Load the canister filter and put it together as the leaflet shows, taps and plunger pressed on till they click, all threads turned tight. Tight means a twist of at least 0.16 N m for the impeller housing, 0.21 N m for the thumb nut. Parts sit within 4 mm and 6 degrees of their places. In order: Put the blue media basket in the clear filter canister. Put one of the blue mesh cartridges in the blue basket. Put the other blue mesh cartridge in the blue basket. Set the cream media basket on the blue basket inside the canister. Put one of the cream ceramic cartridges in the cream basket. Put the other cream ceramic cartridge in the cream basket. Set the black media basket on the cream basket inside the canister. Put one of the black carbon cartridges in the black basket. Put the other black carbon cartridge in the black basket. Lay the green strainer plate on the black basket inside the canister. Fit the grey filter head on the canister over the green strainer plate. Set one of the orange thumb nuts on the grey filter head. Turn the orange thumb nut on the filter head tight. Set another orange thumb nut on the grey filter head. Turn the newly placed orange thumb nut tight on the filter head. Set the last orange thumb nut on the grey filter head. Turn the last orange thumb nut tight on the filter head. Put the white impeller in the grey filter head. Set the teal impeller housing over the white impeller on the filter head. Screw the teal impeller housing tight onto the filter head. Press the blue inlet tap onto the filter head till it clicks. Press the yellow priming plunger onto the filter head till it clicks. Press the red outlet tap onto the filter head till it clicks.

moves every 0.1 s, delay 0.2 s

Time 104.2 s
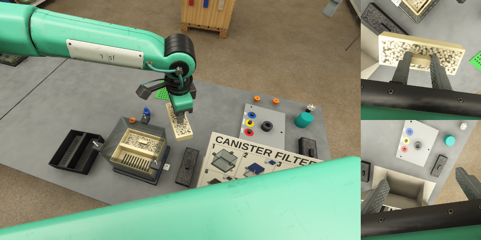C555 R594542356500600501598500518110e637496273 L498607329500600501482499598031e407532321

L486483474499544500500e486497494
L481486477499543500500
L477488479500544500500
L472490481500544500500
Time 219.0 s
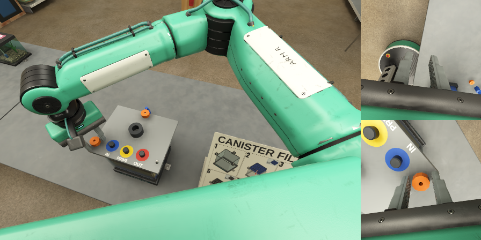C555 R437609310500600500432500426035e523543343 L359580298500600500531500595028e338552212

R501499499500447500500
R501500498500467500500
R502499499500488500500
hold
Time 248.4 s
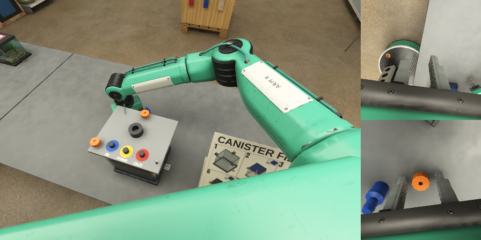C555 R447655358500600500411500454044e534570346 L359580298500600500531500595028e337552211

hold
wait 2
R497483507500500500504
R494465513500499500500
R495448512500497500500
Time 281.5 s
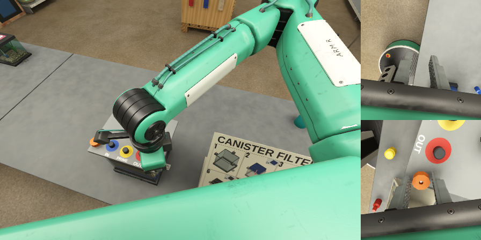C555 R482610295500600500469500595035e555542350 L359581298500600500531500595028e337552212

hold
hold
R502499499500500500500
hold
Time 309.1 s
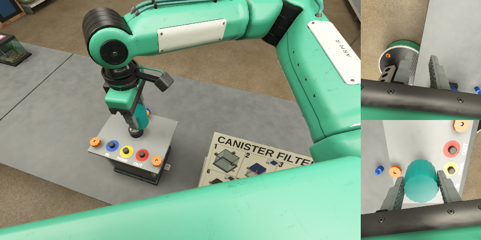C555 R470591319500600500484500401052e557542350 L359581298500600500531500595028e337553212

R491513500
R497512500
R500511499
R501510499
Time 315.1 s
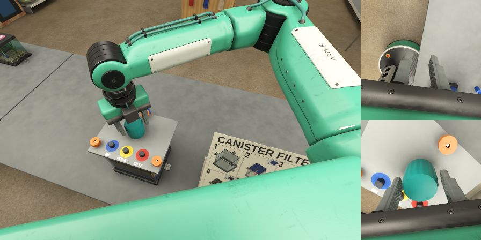C555 R465605320500600500581500558062e553546350 L359581298500600500531500595028e337553212

R501499499499443500500
R501499499499443500500
R501499499500443500500
R501499500500443501500e500501500
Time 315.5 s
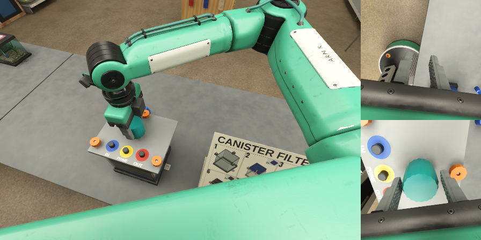C555 R465605320500600500511500599062e552547350 L359581298500600500531500595028e337553212

R502500499500443501500
R502500499500443500500
R501499499500443500500
R501499499500443500500e499500500
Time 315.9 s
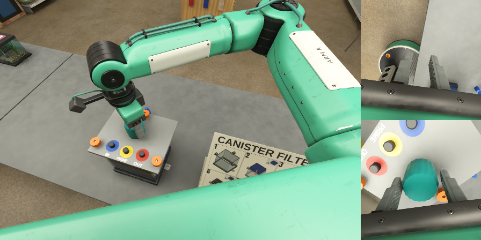C555 R465605320500600500433500574062e553549350 L359581298500600500531500595028e337553212

R501499499499443500500
R501499499499443500500
R501500499500444501500
R501499499500443501500e500500500
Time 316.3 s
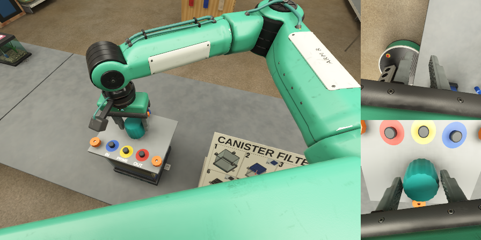C555 R465605320500600500400500499062e552549350 L359581298500600500531500595028e337553212

R502499499500443500500
R501499499500443500500
R501499499499443501500
R501499499499443501500e500502500
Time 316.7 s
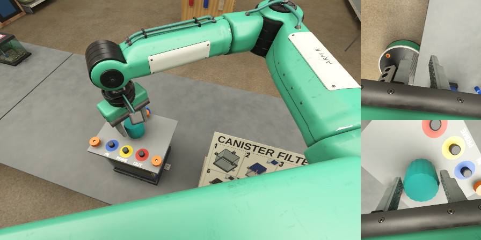C555 R465604320500600500434500425062e552550350 L359580298500600500531500595028e337552212

R502499500500447500500
R501499499500467500500
R501500499
R501499499500498500500
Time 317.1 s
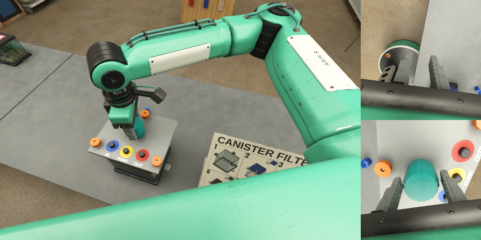C555 R465605320500600500510500400062e552551350 L359581298500600500531500595028e337553211

hold
R501499499500500500486
R501499499500501500500
R501500499500506500500
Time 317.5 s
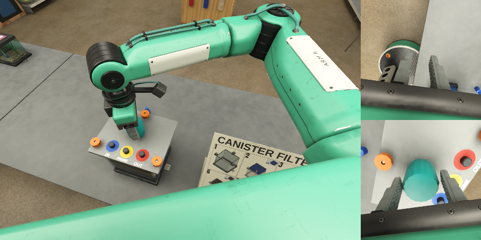C555 R465605320500600500521500402062e552552351 L359581298500600500531500595028e337553211

R502500499500525500500
R502500499501545500500
R502500499501555500500e500498500
R502500499501556500500
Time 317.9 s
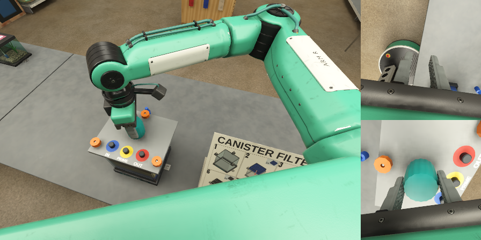C555 R465605320500600500505500400053e552552351 L359581298500600500531500595028e337553212

R502500499501557500500
R502500499501558500500e500496500
R502500499501557499500
R502500499501556499500
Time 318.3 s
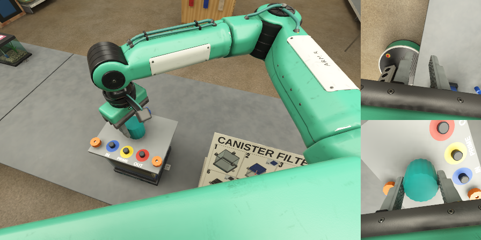C555 R465605320499600499430499428053e553552351 L359581298500600500531500595028e338553211

R502500499501557499500
R502500499501557499500e498498500
R502500499500558498500
R502500499500557498500e498495500
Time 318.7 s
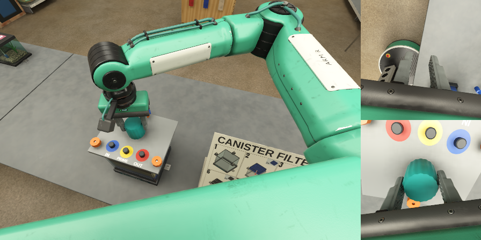C555 R465605320499600500400499504053e553551350 L359581298500600500531500595028e337553211

R502500499500556499500
R502500499500558499500
R502500499500557499500
R502500499500557499500e498498500
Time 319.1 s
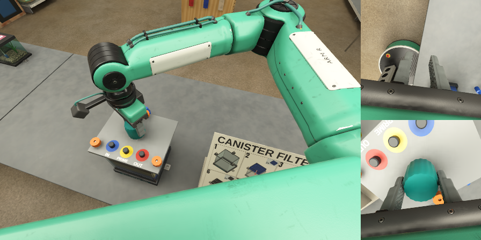C555 R465605320499600500437499577053e553549351 L359581298500600500531500595028e338553212

R502500499500557499500
R502500499500557499500e499496500
R501500499500557500500
R501500499500557500500
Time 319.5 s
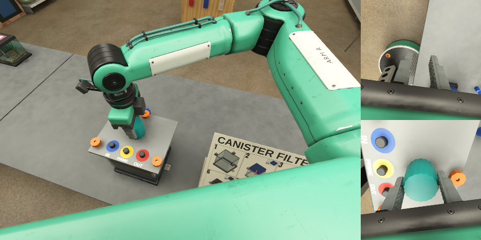C555 R465606320500600501516499599053e553549350 L359581298500600500531500595028e338553211

R502500500500557500500
R502500500500557500500e498496499
R502500500500556500500
R502500500500556500500
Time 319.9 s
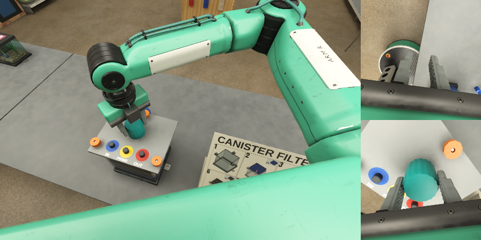C555 R465605320500600500585500553053e553547350 L359581298500600500531500595028e337553212

R502500500501557499500
R502500500501557499500e499495500
R502500500500556499500
R502500500500553499500
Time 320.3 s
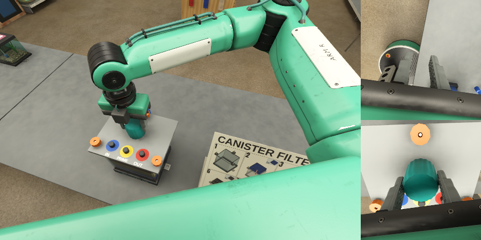C555 R465605320499600500596501472053e553546350 L359580298500600500531500595028e337552212

R502500500500534499500
hold
R502500500500502499500
hold
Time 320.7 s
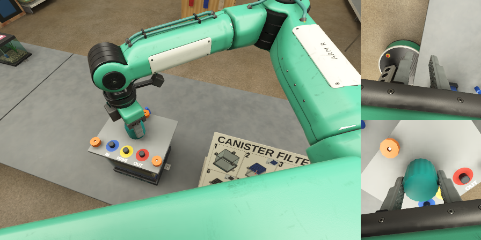C555 R465605320499600500556500417053e553545350 L359581298500600500531500595028e337553212

hold
R501499499500500500500
hold
hold
hold
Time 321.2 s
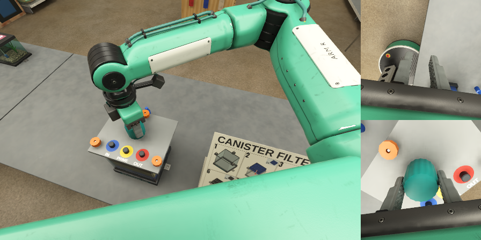C555 R465605320499600500554500416053e553545350 L359581298500600500531500595028e337552212

R502499500500498500510
R502499500500494499509
R502499500500479499500
R501499499500462500500
R501499498499453501500
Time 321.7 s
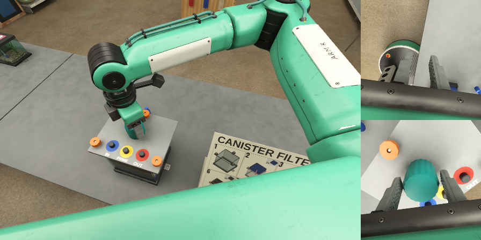C555 R465605320500600500557500418062e553545350 L359581298500600500531500595028e337553212

R501499499499450501500e500502500
R501499499500450500500
R501499499500451500500
R501499499500450500500
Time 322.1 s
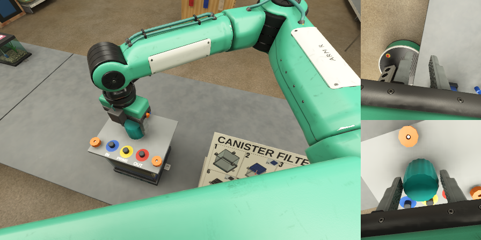C555 R465605320500600500595500467062e553546350 L359581298500600500531500595028e337553212

R502500500500450500500
R502500499500450500500
R501499499499454500500e499500500
R501498499500471500500
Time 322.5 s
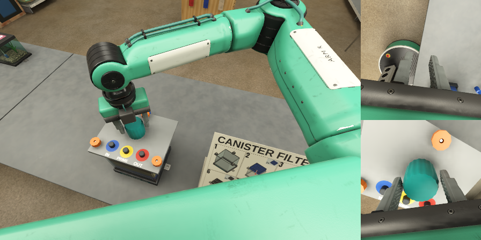C555 R465605320500600500592500539062e552547350 L359581298500600500531500595028e337553212

R501499499500489501500
hold
hold
R501499500500501500487
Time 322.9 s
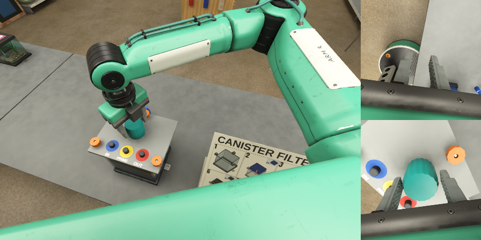C555 R465605320500600500566500575062e553547350 L359581298500600500531500595028e338553212

R501499500500504500500
R501499499500511500500
R502499500501518500500
R502499500501524499500
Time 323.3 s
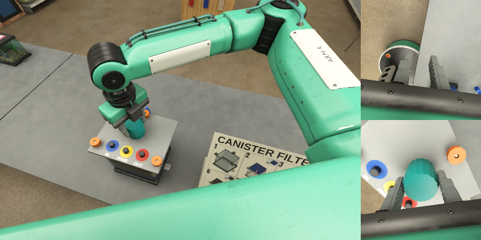C555 R465605320500600500568501574053e553548350 L359581298500600500531500595028e337553212

R502499500500527499500
R502499500501528500500
R502499500501528499500
R502499500500528499500
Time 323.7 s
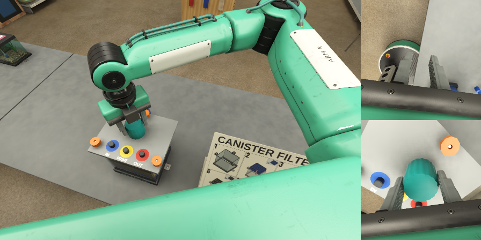C555 R465605320500600499588501548053e553548351 L359581298500600500531500595028e337553212

R502499500500529499500
R502499500501528499500e499495500
R502499500501528499500
R502499500500529499500
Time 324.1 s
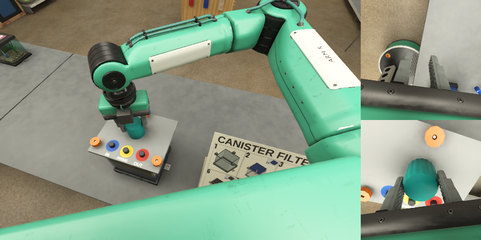C555 R465605320499600500600501508053e553548351 L359581298500600500531500595028e337552212

R502499500500528499500
R501499499500491500500
hold
hold
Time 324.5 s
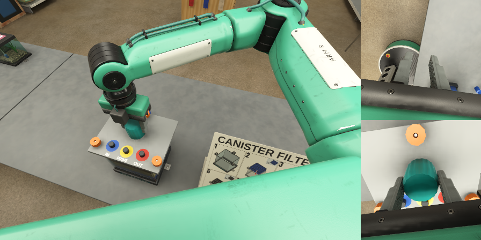C555 R465605320499600500595501469054e553547350 L359581298500600500531500595028e337552212

hold
hold
R501499499500505500500
R501499499500510500500
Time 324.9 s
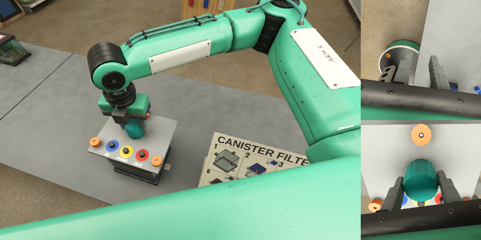C555 R465605320499600500599501485053e553547350 L359581298500600500531500595028e337553212

R501499499500509500500
hold
hold
R501499499500501500512
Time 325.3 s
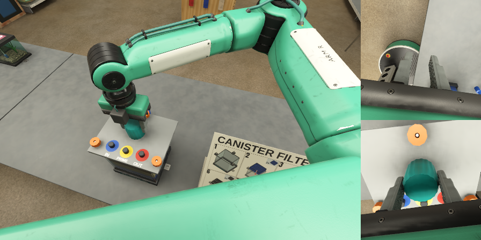C555 R465605320499600500597501476053e553547350 L359581298500600500531500595028e337553212

hold
hold
hold
hold
